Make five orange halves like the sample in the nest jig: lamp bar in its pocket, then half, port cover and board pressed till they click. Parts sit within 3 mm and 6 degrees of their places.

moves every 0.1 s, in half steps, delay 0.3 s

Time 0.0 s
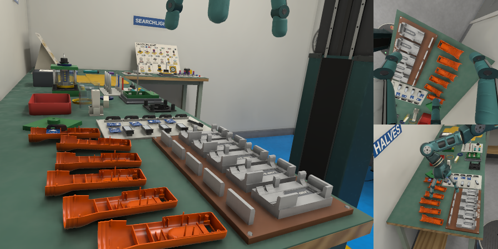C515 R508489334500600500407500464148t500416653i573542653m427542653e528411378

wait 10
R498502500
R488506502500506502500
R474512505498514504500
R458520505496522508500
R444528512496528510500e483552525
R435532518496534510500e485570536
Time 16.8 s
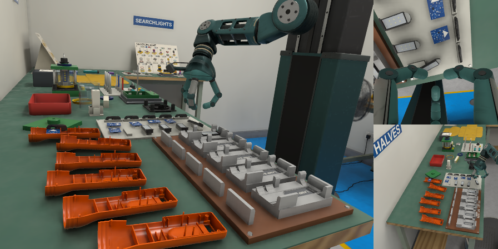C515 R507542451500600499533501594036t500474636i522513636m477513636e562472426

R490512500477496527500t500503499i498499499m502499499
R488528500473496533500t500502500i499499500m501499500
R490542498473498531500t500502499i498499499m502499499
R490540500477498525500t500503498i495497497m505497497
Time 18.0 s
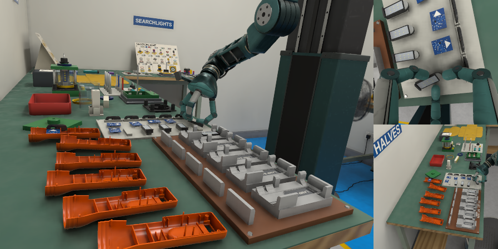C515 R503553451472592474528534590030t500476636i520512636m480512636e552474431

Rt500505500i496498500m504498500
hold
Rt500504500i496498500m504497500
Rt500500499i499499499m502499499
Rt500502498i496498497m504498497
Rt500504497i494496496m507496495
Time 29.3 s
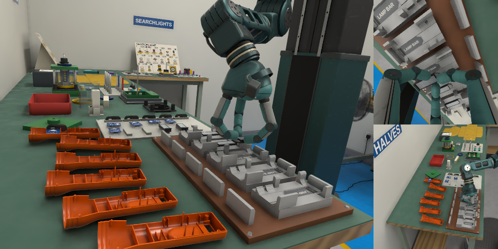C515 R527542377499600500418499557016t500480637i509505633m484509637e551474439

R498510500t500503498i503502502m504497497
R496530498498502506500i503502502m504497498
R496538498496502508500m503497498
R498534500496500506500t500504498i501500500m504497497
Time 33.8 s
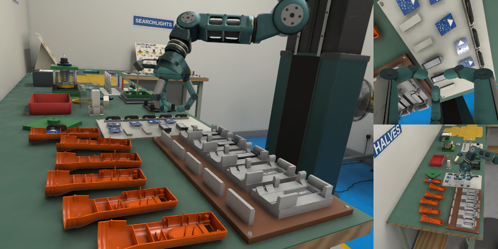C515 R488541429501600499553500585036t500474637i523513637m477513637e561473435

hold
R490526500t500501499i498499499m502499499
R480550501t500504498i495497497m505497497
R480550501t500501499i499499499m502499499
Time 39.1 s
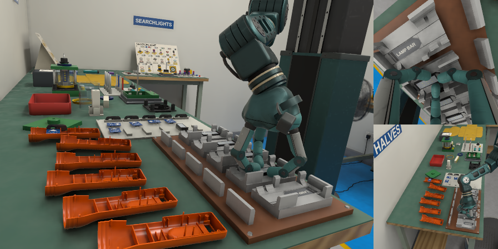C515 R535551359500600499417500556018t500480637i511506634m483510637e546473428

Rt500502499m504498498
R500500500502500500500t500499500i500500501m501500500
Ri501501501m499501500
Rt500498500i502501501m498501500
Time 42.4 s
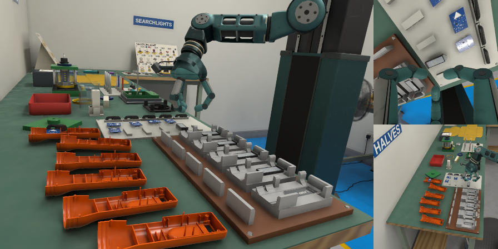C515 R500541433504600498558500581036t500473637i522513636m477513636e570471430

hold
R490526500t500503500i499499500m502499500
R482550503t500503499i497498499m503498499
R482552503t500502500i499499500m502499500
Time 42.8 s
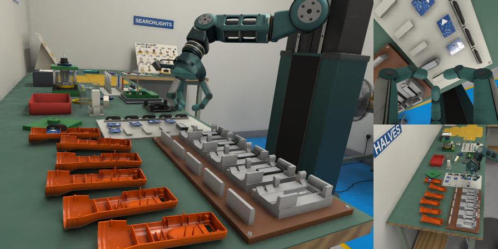C515 R498541436500600500562500578036t500473637i522513636m477513636e571471429

R488542500t500502499i497498499m502499499
R494528500t500501500i500500501m500500501
R498516500
R500506500
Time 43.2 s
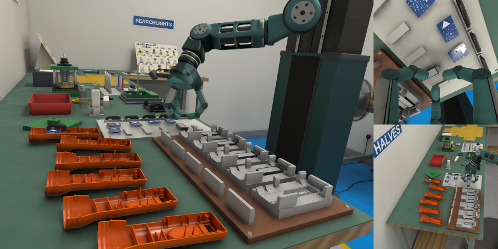C515 R496547436500600500562500578031t500476636i521512636m479512636e567472431

R500502500
hold
hold
Rt500502500i497498499m503498499
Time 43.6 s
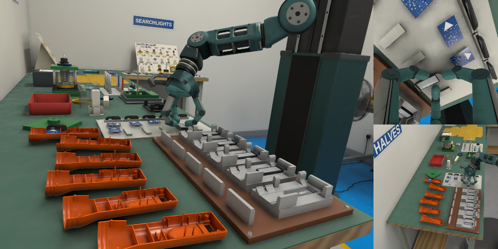C515 R495553436500600500562500578030t500477636i520512637m480512637e565472432

Rt500505500i495497499m505497499
Ri495497500m505497500
Rt500504500
Rt500500499i498499499m502499499
Rt500503497i496497496m506497495
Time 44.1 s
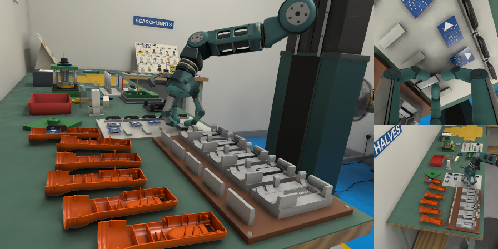C515 R495553436500600500562500578023t500480636i517510636m483510636e565472432

Rt500505496i492496494m509495493
Rm508495494
R500496500t500506497i497498499m507496496
R500480500t500504498i502501502m505497498
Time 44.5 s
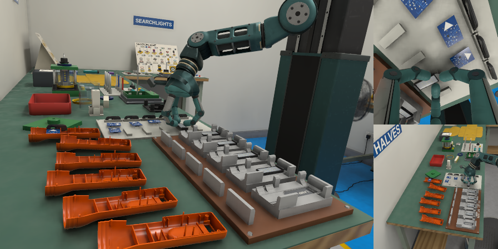C515 R495553436500600500562500578020t500480636i513508634m484509636e565472432

R504460496500498498500i503502503m504498498
R513446478500488496500
R524446453498476494500
R539466421498460488500
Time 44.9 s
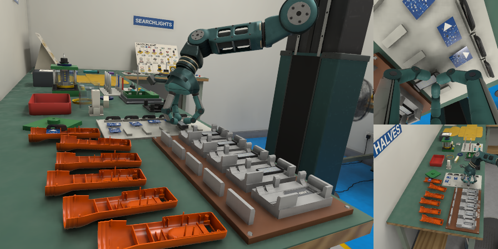C515 R495551436500600500562500578016t500480637i509505632m484509636e566472432

R551488396499448484500i499500499m505497497
R558500386500444488500t500505497m506496496
R560502386500442496500t500506497i498499498m506496496
R560502386496442504500t500506496i497498498m507495495
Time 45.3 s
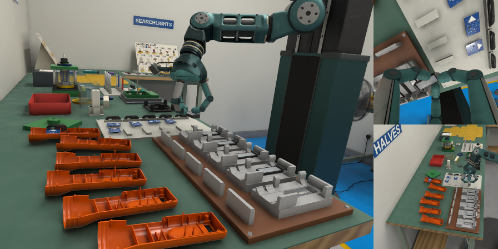C515 R501541424506600501543497590018t500480637i512507634m484509637e570471434

R560500384492442510500t500507496i497498498m508495494
R562500384490442510500
R562500384490442508500m508495495
R560502382492442504500t500506496i501500500m507495495
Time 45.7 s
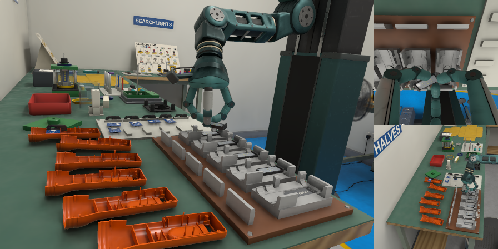C515 R512541402507600504507495600017t500480637i510506633m484509637e568471446

R558502382496442500500t500505497i502501501m506496496
R558500382498442498500i503502502m505496497
R560500382498442498500t500504497m505496497
R558500388498444498500m505496497
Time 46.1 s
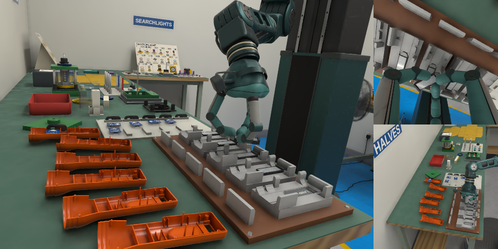C515 R527541375499600501460499592016t500480637i508505632m484509636e557473447

R551500400498450498500t500505497i499500500m505496496
R536500427498464496500m506495496
R521502455500478498500t500506497i498499499m507495495
R509502480t500505497i499500500m506496496
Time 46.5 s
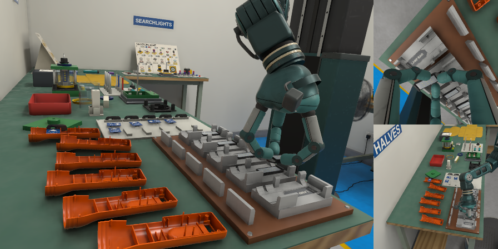C515 R538541354499600501429499571018t500480637i511506633m484509637e547474428

Rt500503498i502501501m503497497
R500500500498500498500t500502498i504502502m502497498
Rm502498498
Ri502501501m503497498
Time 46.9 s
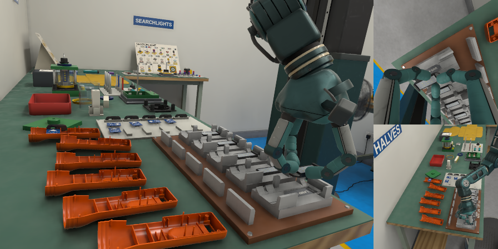C515 R544542343500600501417499556017t500480637i510506633m484509637e544471415

R498504500t500503499i499500500m504497498
R496520500498500504500m504497498
R496536500496502508500m504497497
R498536502496502508500t500504498m503497497
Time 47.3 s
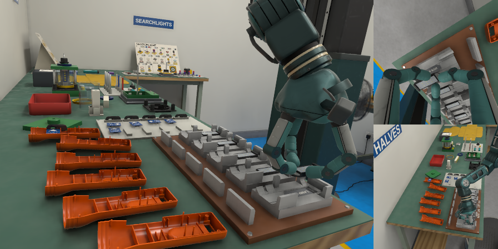C515 R543542342500600500417500556019t500480636i513507635m484509637e544471415

R500528500498500504500m503497497
R500518500m503497498
R502510500500500498500m504496498
R500506500502500494500m504496498
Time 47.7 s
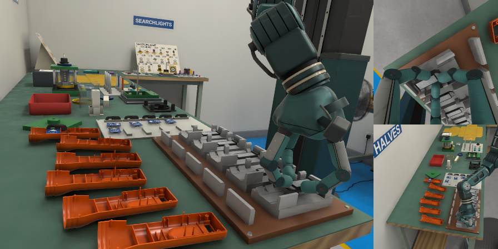C515 R543548343496600498418498557018t500480637i512507634m484509636e545471416

R500504500504500492500m504496497
Rt500503498m504496497
R500500500502500498500m504496497
Ri501500500m503496497
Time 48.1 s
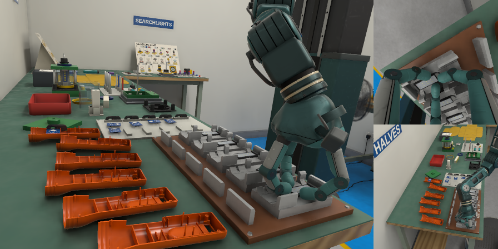C515 R543551343497600499418499557018t500480637i512507634m484510637e544471414

Rm503496497
Rt500502499m502497498
Rt500501499m501499499
Rt500499500m499500500
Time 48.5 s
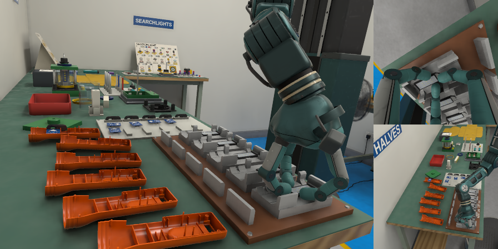C515 R543551342500600500418500557018t500480637i512507634m484510637e543470413

Rt500498500i501500500m499501500
Rt500497500i502501500m498501500
Rt500494500i508504501m495503500
Rt500490500i513507502m490505500
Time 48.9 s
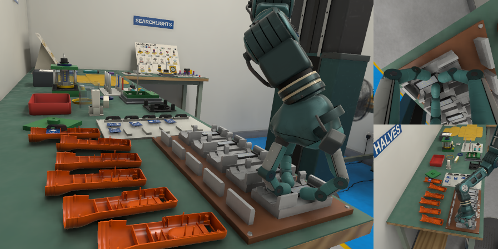C515 R543551343500600500418500557019t500480637i512507634m483510637e543470413

Rt500488504i516509507m487508505
Rt500490506i513508508m489506507
Rt500493505m492504506
Rt500495503i506504504m494504505
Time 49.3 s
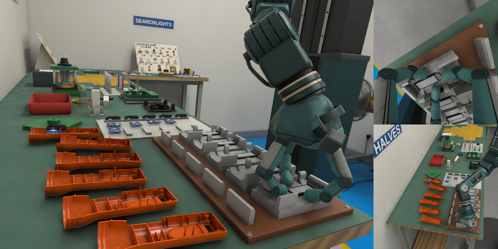C515 R543551343500600500418500557037t500471637i521512636m477513637e543470413

Ri506503503m494504503
Rt500498500i506504503m494504504
Rt500499498m493504503
R500508504t500500497i506504503m493504503
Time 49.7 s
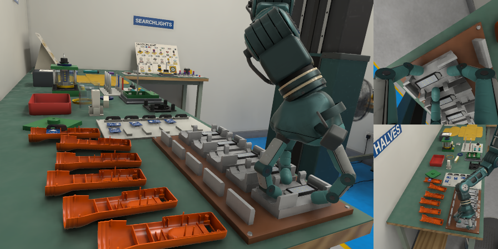C515 R543550342500600500418500557053t500464642i529517642m471517642e543470413

R500492504t500501500m493504504
R500472504t500500503i506504503m493504504
R498444500i502501501m498501501
R492428498500502500500t500499502i498499499m503498498
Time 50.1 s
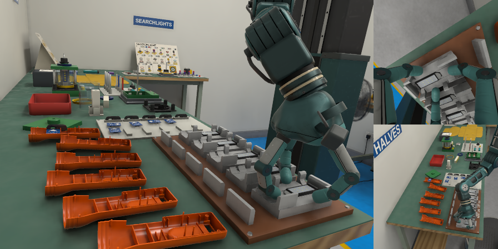C515 R543549342500600500418500557057t500464639i532518643m468519643e544470413

R462438487498514502500i496498499m504497498
R425460472498526504500i497498498m504498498
R403482461498532504500i498499499
R393496457498534504500
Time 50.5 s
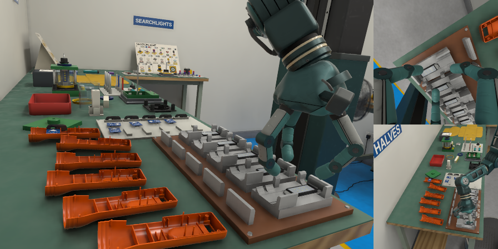C515 R542539342500600500418500557063t500463643i536521645m464521645e544471416

R391500460496536504500
R395500461496536504500
R403500463496532506500
R417500469496528506500
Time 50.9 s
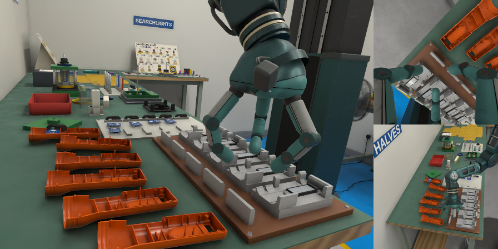C515 R520534334497600499435499576058t500463643i533519643m468519643e538469410

R441502478496520504500
R466504487498510502500
R486504494498504502500
hold
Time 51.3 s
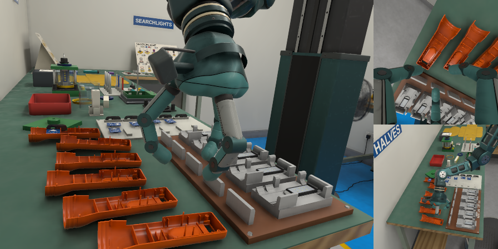C515 R501534327494600497454499589058t500463643i533519643m468519643e529464401

R500500502
R500500500500500500500
hold
hold
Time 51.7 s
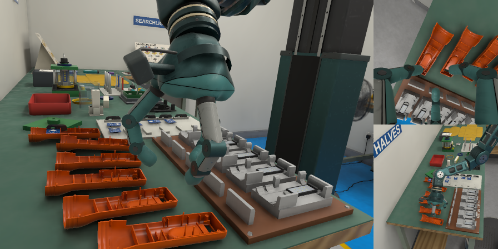C515 R498535326493600497457500590058t500463643i533519643m468519643e527462399

Rt500488506i495497503m505497503
hold
Rt500487505i495497502m505497502
Rt500487504i495497502m505497502
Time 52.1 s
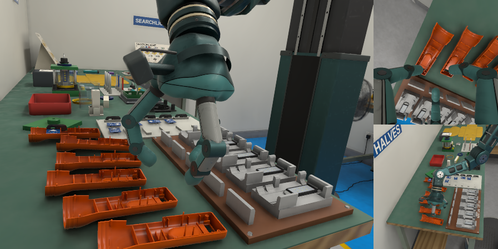C515 R498535326493600497457500590058t500462643i533519643m468519643e527462399

Rt500488503i495497502m505497502
Rt500490502i495497502m505497502
Ri495497502m505497502
Ri494497502m506497502
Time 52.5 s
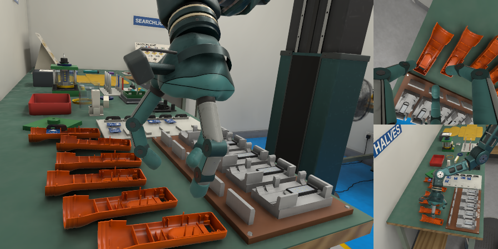C515 R498535326493600497457500590061t500447650i527516646m473516646e527462399

Ri494497501m506497501
Ri494497501m506497501
Ri494497501m506497501
Ri494497501m506497501
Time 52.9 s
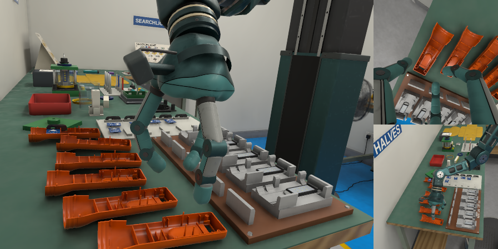C515 R498535326493600497457500590057t500437652i521512650m480512650e527462399

R502504500i494497501m506497501
R508528502500502500500i494497500m506497500
R516554503500506500500i495497500m505497500
R516562503i497498501m503499501
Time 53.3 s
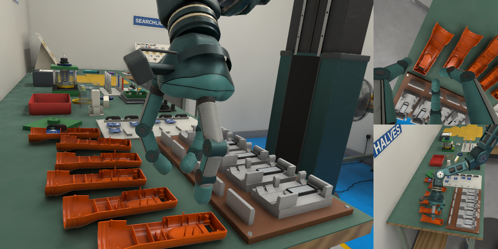C515 R498535326493600497457500590047t500437652i514508651m486508651e527462399

R512554502
R504542502498502500500
R500528502
R500516500
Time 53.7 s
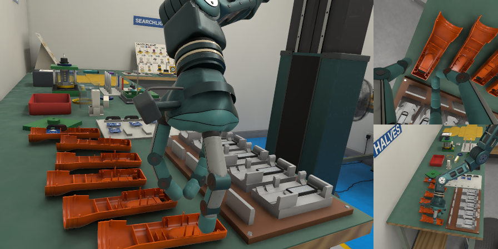C515 R501545326493600497459500591039t500437652i509505652m491505652e527461397

R502508496500500500500
hold
hold
hold
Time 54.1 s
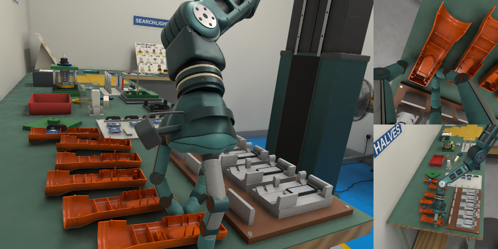C515 R501551326493600496460500592039t500437652i509505652m491505652e526459394

hold
Rt500517500
hold
Rt500513500
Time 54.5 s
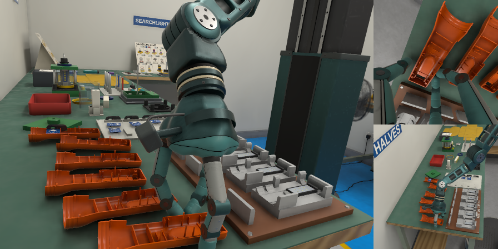C515 R501551326493600497460500592039t500437652i509505652m491505652e525458393

Rt500511499
Rt500517499
Rt500520498
Rt500522497m502499500
Rt500523496i498499499
Ri497498499m504498499
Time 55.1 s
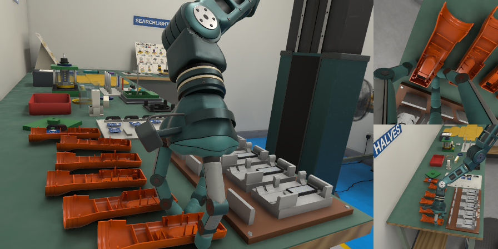C515 R501551326493600497460500592032t500448653i509505653m491505653e525458393

hold
hold
R500484500
R500462500
R500438500
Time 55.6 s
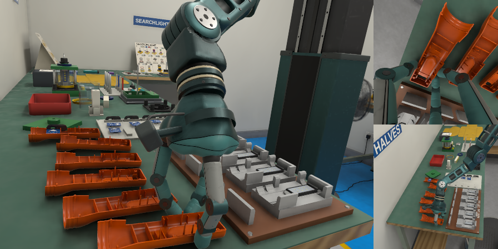C515 R501551326493600496460500592032t500450653i510506653m490506654e525458393

R506424504
R537434521502500498500
R571456540502498496500
R594480551502498496500
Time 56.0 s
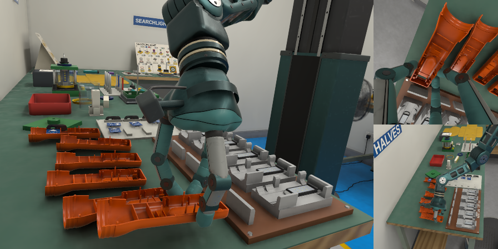C515 R501542326493600496460500592032t500450653i510506653m490506654e528462398

R602492555504498496500
R604498557504496494500
R602500555
R594500551502498494500
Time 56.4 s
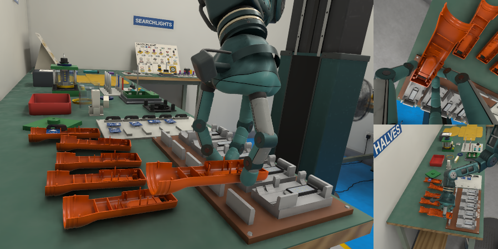C515 R517533335495600497459500591032t500450653i510506653m490506654e537469411

R582500545502498494500
R559500532502498496500
R537500519
R516500507
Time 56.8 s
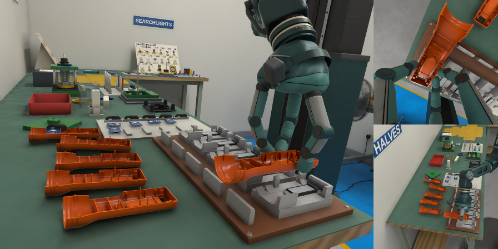C515 R536533345498600499458500591032t500450653i510506653m490506654e546473425

R504502502502500498500
hold
hold
R500510500502500496500
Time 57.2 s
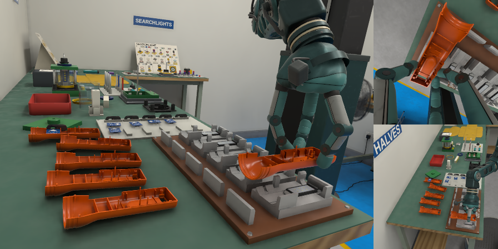C515 R545533350500600499457500590032t500450653i510506653m490506654e548474431

R498522498504500492500
R498526498504500492500
R498526498
R498524498
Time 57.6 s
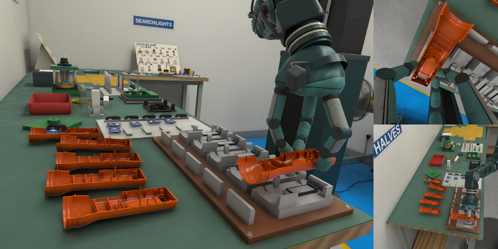C515 R545534350501600501457500590032t500450653i510506653m490506654e548474430

R500524500498500502500
R502524500496500506500
R502524502496500508500
R500518502
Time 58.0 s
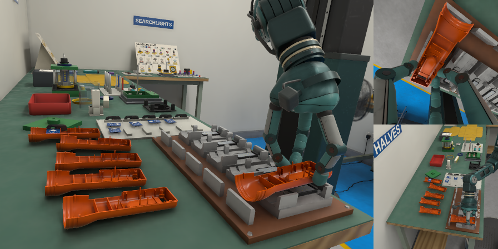C515 R544540349505600503457500590032t500450653i510506653m490506654e548474428

R500512502
hold
R500504500
Rt500505499
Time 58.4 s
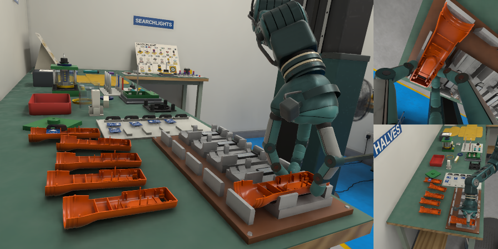C515 R545544349501600500457500590032t500450653i510506653m490506654e548474429

Rt500509499
Rt500492500i501501499m499501499
Rt500484499i503502499m495503499
Rt500480498i505503500m494503500
Rt500488499i504502500m495503500
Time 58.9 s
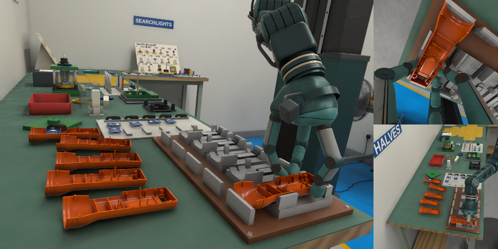C515 R545545350501600500457500590032t500448653i510506653m491505653e548474429

Rt500501500m498501500
Rt500507501i501501501m501499500
Rt500507501i499499502m505497500
Ri495497500m506497500
